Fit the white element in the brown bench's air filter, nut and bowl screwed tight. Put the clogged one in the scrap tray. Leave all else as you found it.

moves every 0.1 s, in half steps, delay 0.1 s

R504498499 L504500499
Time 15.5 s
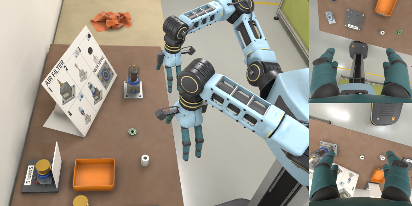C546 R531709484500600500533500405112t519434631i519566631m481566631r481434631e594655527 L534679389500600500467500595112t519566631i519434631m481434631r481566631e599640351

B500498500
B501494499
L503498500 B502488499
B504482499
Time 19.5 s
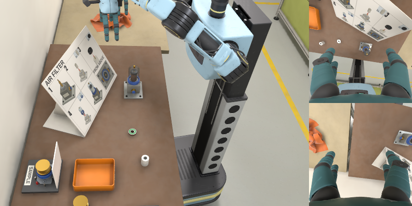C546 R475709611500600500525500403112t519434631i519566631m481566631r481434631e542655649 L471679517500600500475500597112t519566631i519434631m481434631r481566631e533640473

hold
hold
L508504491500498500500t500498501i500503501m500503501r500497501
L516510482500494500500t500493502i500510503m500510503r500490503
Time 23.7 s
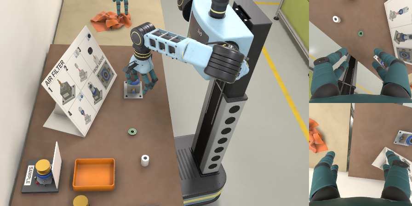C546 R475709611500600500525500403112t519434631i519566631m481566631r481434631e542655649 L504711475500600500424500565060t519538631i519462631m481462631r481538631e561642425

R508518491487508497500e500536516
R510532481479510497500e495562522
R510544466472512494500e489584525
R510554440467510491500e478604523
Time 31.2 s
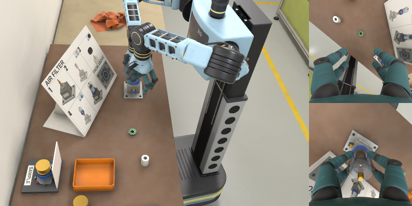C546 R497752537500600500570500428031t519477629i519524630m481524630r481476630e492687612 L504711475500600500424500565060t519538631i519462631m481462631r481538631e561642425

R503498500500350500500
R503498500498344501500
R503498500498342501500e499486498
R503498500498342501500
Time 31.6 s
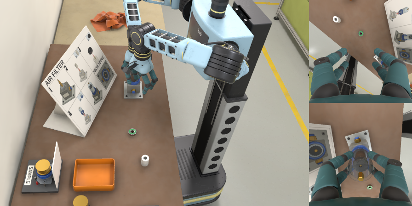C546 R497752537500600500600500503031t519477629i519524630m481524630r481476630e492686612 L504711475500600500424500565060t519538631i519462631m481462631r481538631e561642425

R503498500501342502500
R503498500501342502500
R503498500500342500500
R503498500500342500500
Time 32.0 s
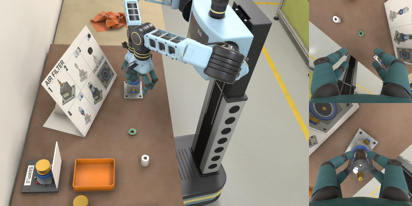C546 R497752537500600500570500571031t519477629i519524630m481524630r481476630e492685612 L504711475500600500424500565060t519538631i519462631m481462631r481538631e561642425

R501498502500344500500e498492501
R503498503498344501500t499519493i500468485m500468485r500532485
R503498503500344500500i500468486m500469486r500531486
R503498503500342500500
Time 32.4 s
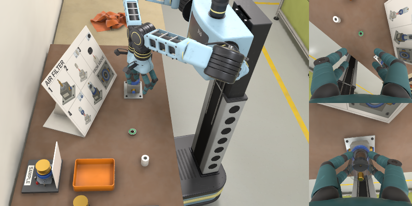C546 R497752537500600500481500598031t519477629i519524630m481524630r481476630e492684612 L504711474500600500424500565060t519538631i519462631m481462631r481538631e561642425

R503498503500342500500t499518494i500469486e500488500
R503498503500342500500
R503498503500342500500
R501498502500342500500
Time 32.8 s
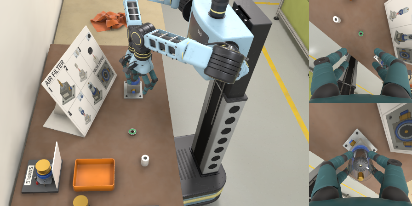C546 R497752537500600500412500548031t519477629i519524630m481524630r481476630e492682612 L504711474500600500424500565060t519538631i519462631m481462631r481538631e561642425

R501498502500344500500
R501498502500344500500m501470487
R501498502500344500500
R501498502500342500500e500492500
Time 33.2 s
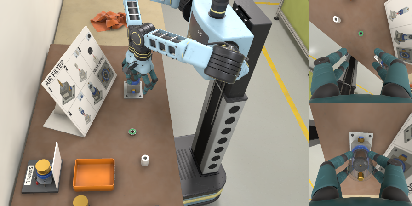C546 R497751537500600500406500465031t519477629i519524630m481524630r481476630e492682611 L504711475500600500424500565060t519538631i519462631m481462631r481538631e561642425

R501498502500342500500
R501498502500342500500
R501498502500354500500t500513496i500478492m500478492r500522492
R501498502500396500500t500504499i500493498m500493498r500507498
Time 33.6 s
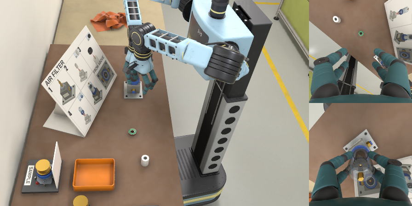C546 R497751537500600500465500406032t519476629i519524630m481524630r481476630e492681612 L504711475500600500424500565060t519538631i519462631m481462631r481538631e561642425

Rt500499500i500501500m500501500r500499500
Rt500498500i500501500m500502500r500498500
R501498502500494500500r500499500
R501498502500502500500t500497500i500502500m500502500r500498500
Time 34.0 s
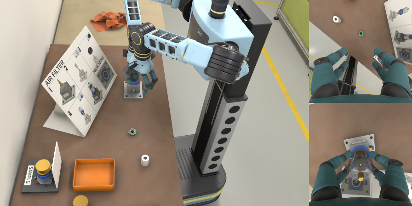C546 R497751537500600500489500401036t519474630i519527630m481527630r481473630e492681612 L504711475500600500424500565060t519538631i519462631m481462631r481538631e561642425

Rt499494500i500505500m500505500r500495500
R501500502500506500500t499492501i500507501m500507501r500493501
R503500500500518500500t499492501i500509501m500508501r500492501
R503500500500560500500t500495501i500506501e499494496
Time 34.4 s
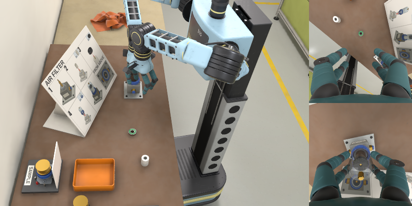C546 R497751537500600500486500401050t518467630i519533631m481533631r481467631e492681612 L504711475500600500424500565060t519538631i519462631m481462631r481538631e561642425

R503498500500604500500
R503498500500636500500
R501500502500650500500t500499500
R501500502500656500500
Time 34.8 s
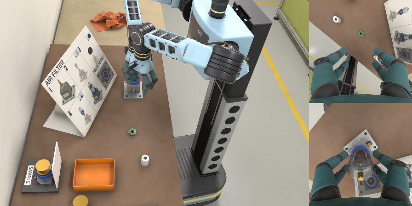C546 R497751537500600500429500429055t519464631i519536631m481536631r481464631e492681612 L504711475500600500424500565060t519538631i519462631m481462631r481538631e561642425

R501500502500658500500
R501500502500660500500e500502497
R501498502500660500500
R503498500500660500500
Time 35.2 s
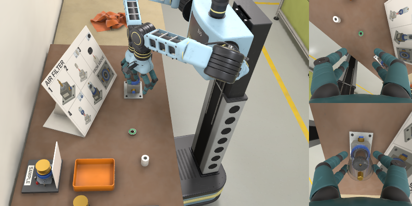C546 R497751537500600500400500498056t519464631i519536631m481536631r481464631e492682612 L504711475500600500424500565060t519538631i519462631m481462631r481538631e561642425

R503498500500660500500
R503500500500658500500
R501500502500658500500
R501500502501658502500e499504498
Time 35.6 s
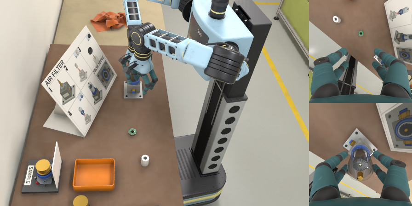C546 R497751537501600500443500582056t519464631i519536631m481536631r481464631e492683612 L504711475500600500424500565060t519538631i519462631m481462631r481538631e561642425

R501500502501660502500
R503500500501660502500
R503498500498660501500
R503498500498660501500e500502500
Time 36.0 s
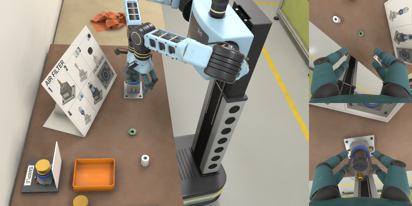C546 R497751537500600500527500596056t519464631i519536631m481536631r481464631e492684612 L504711475500600500424500565060t519538631i519462631m481462631r481538631e561642425

R501498502500660500500
R501500502500658500500
R501500502500658500500
R503500500500658500500
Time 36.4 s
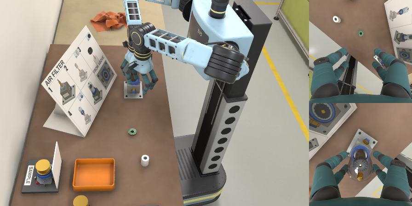C546 R497751537500600500591500541056t519464631i519536631m481536631r481464631e492685612 L504711475500600500424500565060t519538631i519462631m481462631r481538631e561642425

R503498500500660500500t500501501i500498500m500498500r500502500e500506503
R501498502500660500500t500505500i500493499m500493499r500507499
R501498502500660500500i500496500m500496500r500504500
R501500502500660500500t500509499i500487498m500487498r500513498
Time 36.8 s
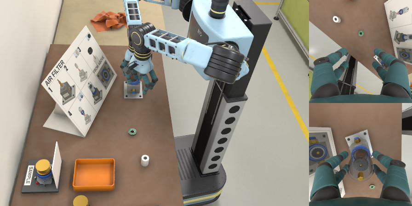C546 R497751537500600500594500466050t519466631i519533631m481533631r481467631e492686613 L504711475500600500424500565060t519538631i519462631m481462631r481538631e561642425

R503500500500648500500t500502500i500497500m500498500r500502500e500508500
R503500500500606500500t500499500i500501500m500501500r500498500
Ri500505501m500504501
hold
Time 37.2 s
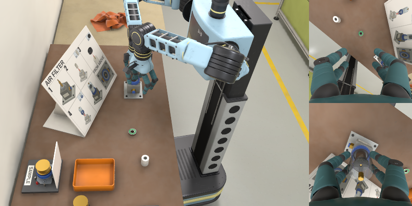C546 R497751537500600500544500410045t519469631i519530631m481530631r481470631e492687612 L504711475500600500424500565060t519538631i519462631m481462631r481538631e561642425

Ri500502500
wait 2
Ri500499499m500498499r500501500
Rt500506499i500491498m500490498r500509499
R501500502500498500500t500504500i500495500m500495500r500504500
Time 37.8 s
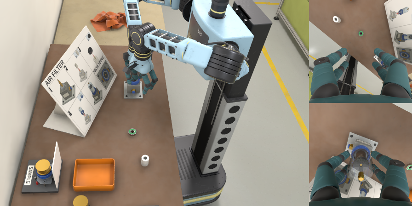C546 R497751537500600500541500409046t519468631i519531631m481531631r481468631e492687612 L504711475500600500424500565060t519538631i519462631m481462631r481538631e561642425

R501500502500496500500t500504500m500495500r500504500
R501500502500492500500t500504501i500502501m500502501r500500501
R501500502500484500500t500501500i500498500m500497499r500502500
R501500502500444500500t500510497i500482495m500482495r500517495
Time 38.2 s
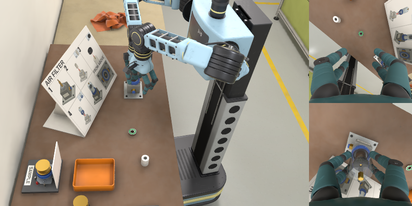C546 R497751537500600500544500410038t519474631i519528631m481528631r481472631e492687613 L504711474500600500424500565060t519538631i519462631m481462631r481538631e561642425

R501498502500400500500t500518493i500469488m500468487r500530488
R501498502500366500500t500516495i500473490m500472490r500526490e499488498
R501498502500350500500t500517494i500472489m500471488r500527489
R503496503500344500500t500518494i500470488m500469487r500529488
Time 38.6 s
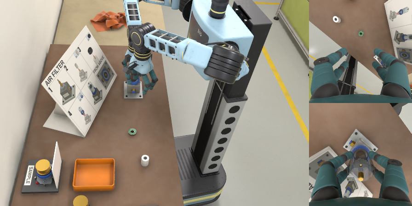C546 R497751537500600500583500444032t519476630i519525630m481525630r481476630e492686612 L504711474500600500424500565060t519538631i519462631m481462631r481538631e561642425

R503496503500342500500t499519493i500468486m500467485r500531486
R503496503500340500500i500469487m500468486r500530487
R503496503498340501500t499518494i500470488m500469487e500488500
R503496503498340501500i500471488m500470487r500529488
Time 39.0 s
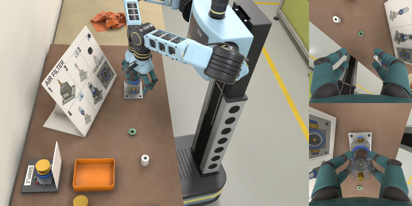C546 R497751537500600500596500528032t519476630i519524630m481525630r481476630e492685612 L504711474500600500424500565060t519538631i519462631m481462631r481538631e561642425

R503498503500340500500
R503498503501340502500
R503498503500340500500t499517495i500472489m500471488r500528489
R503496503500342500500e501488502
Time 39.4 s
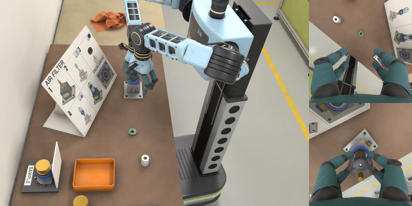C546 R497751537500600500540500592032t519476630i519524630m481525630r481476630e492684612 L504711474500600500424500565060t519538631i519462631m481462631r481538631e561642425

R503496503500342500500
R503498503500340500500
R503498503500340500500i500473489m500472489
R503498503500340500500r500528489
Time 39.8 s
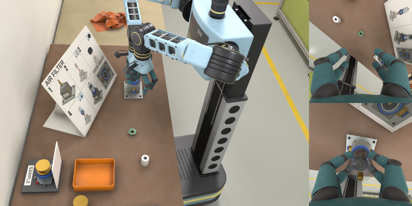C546 R497751537500600500455500589032t519476630i519524630m481524630r481476630e492683612 L504711474500600500424500565060t519538631i519462631m481462631r481538631e561642425

R503498503500340500500t500517494i500474489r500527489e500494500
R503498503500340500500m500473489
R503498503500340500500
R503496503500340500500e500490503
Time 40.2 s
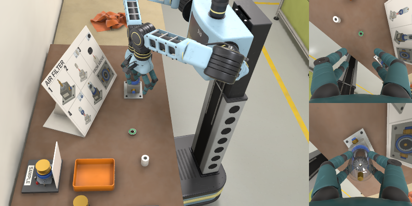C546 R497751537500600500402500522032t520476630i519524630m481524630r481476630e492682612 L504711474500600500424500565060t519538631i519462631m481462631r481538631e561642425

R503496503500342500500
R503498503500342500500
R503498503500340500500
R503498503500340500500
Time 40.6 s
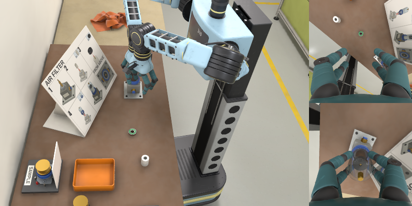C546 R497751537500600500420500439032t520476630i519524630m481525630r481476630e492681612 L504711474500600500424500565060t519538631i519462631m481462631r481538631e561642425

R503498503500348500500t499513497i501479493m501478493r501521493e500492500
R501498502500390500500t500504499i500493498m500492498r500507498
Rt500499500i500501500m500501500r500499500
R501498502500476500500t500498500i500502500m500502500r500497500
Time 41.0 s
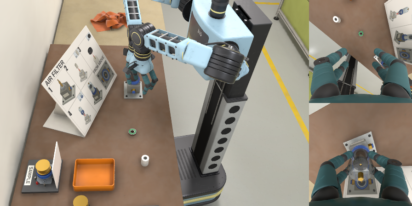C546 R497751537500600500483500401034t520476630i519526630m481526631r481475630e492680612 L504711474500600500424500565060t519538631i519462631m481462631r481538631e561642425

R501498502500496500500t500499500i500499500m500500499r500499500
R501498502500504500500t500498500i500501500m500502500r500498500
R501498502500516500500t500494500i500505500m500505500r500494500
R501498502500554500500t499491500i500508500m500508500r500493500
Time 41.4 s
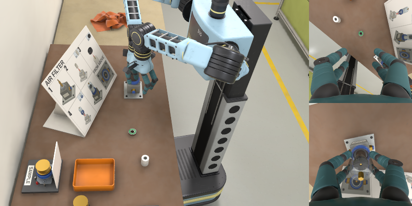C546 R497751537500600500487500401038t520473630i519528631m481528631r481473630e492680612 L504711475500600500424500565060t519538631i519462631m481462631r481538631e561642425

R501500502500600500500t499493501i500509500
R501500502500634500500i500504501m500504501r500496501
R503500500500650500500
R503498500498656501500i500499500e500502497
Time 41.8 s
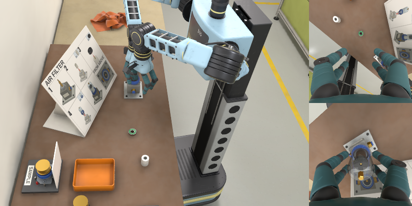C546 R497751537500600500439500421054t519465631i519535631m481535631r481466631e492681612 L504711475500600500424500565060t519538631i519462631m481462631r481538631e561642425

R503498500498658501500
R503500500500660500500
R501500502500660500500
R501500502500660500500e500500500
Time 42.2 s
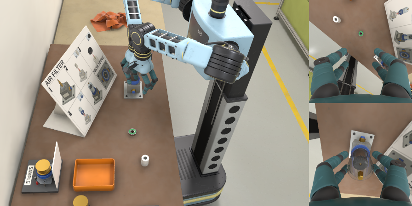C546 R497751537500600500400500495053t519465631i519534631m481535632r481465631e492682612 L504711475500600500424500565060t519538631i519462631m481462631r481538631e561642425

R501498502500658500500
R503498500500658500500
R503498500500660500500
R503500500500660500500
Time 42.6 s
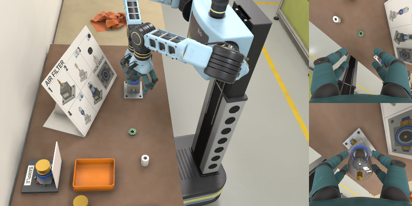C546 R497751537500600500425500566053t519465631i519534631m481535632r481465631e492682612 L504711475500600500424500565060t519538631i519462631m481462631r481538631e561642425

R501500502500660500500
R501500502500660500500e498506501
R501500502501660502500
R503498500501658502500
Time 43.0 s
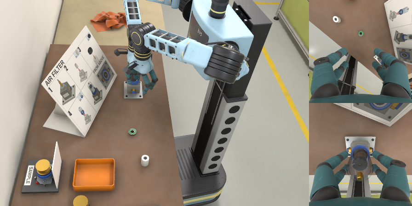C546 R497751537500600500503500600053t519465631i519534631m481535632r481465631e492684612 L504711475500600500424500565060t519538631i519462631m481462631r481538631e561642425

R503498500500658500500
R503498500500658500500e500504503
R501500502500660500500
R501500502500660500500
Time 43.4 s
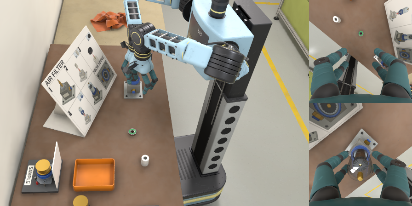C546 R497751537500600500585500553053t519465631i519534631m481535632r481465631e492685613 L504711475500600500424500565060t519538631i519462631m481462631r481538631e561642425

R503500500500660500500
R503500500500660500500e500504503
R503498500500658500500r500501500
R503498500500658500500t500506499i500491499m500490498r500509498
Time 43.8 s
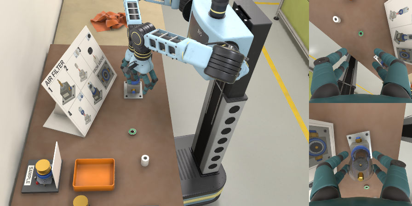C546 R497751537500600500595500468053t519465631i519534631m481535632r481465631e492686613 L504711475500600500424500565060t519538631i519462631m481462631r481538631e561642425

R501500502500652500500t500503500i500498500m500497500r500503500
R501500502500612500500t500509499i500487498m500487498r500513498
Rt500499500i500502500m500502500r500498500
hold
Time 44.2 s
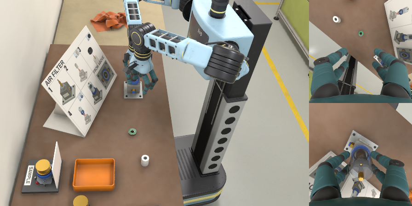C546 R497751537500600500547500412040t519471630i519528630m481529631r481473630e492687613 L504711475500600500424500565060t519538631i519462631m481462631r481538631e561642425

Rt500496501i500505501r500494501
hold
hold
Ri500499500r500501500
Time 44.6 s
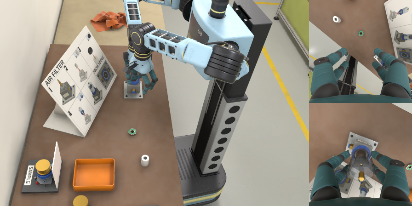C546 R497751537500600500541500409048t519468631i519532631m481532631r481468631e493687613 L504711475500600500424500565060t519538631i519462631m481462631r481538631e561642425

Rt500506499i500491499m500492499r500509499
R502500499500498500500t500505500i500495500m500496500r500505500
R502500499500496500500t500505500i500495500m500496500r500505500
R501500502500492500500t500505500i500501500m500501500r500504500
R501498502500484500500t500505499i500491498m500492499r500509498
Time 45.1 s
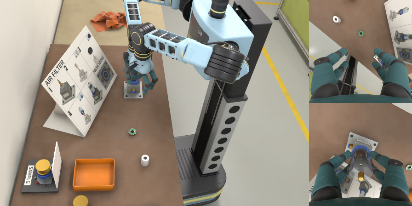C546 R497751537500600500543500410038t519473631i519528631m481528631r481473631e492687612 L504711475500600500424500565060t519538631i519462631m481462631r481538631e561642425

R501498502498444501500t500514496i500477493m500478494r500523493e500492500
R503498500500400500500t500521492i500463484m500464485r500534485
R503498500500366500500t500521492i500464484r500534484
R501498502500350500500t499517493i500468486m500470487r500530486
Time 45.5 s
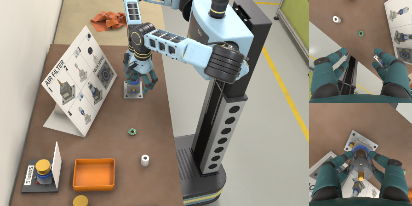C546 R497751537500600500570500429032t519477630i519525631m481525631r481476631e492686613 L504711475500600500424500565060t519538631i519462631m481462631r481538631e561642425

R503498503500344500500t499515495i500472489m500474490r500527489e499490496
R503498503500342500500t499513496i500474490m500476491r500525490
R503498503501340502500t499512496i500475491m500477492r500524491
R503498503501340502500i500476491r500523491
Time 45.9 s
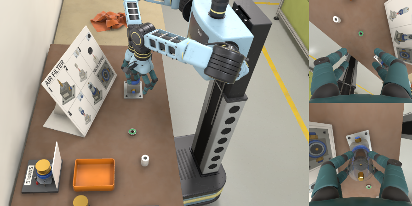C546 R497751537500600500600500506032t519477630i519525631m481525630r481476631e492685612 L504711474500600500424500565060t519538631i519462631m481462631r481538631e561642425

R503498503500340500500m500478492e499490498
R503498503500340500500
R503498503500340500500t500514496i500475491m500476491r500526490
R503498503498340501500
